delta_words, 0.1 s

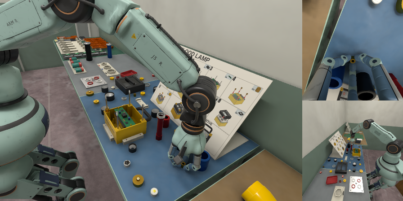R 124 444 338, 0 100 0, -52 0 86, 12, tips 0 -13 147, 12 7 147, -13 7 147. Base. Camera 459, 3 53 84, 100 -5 0

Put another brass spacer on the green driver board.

R right 0 close 12t500501499i498498498m501499499 B500500500
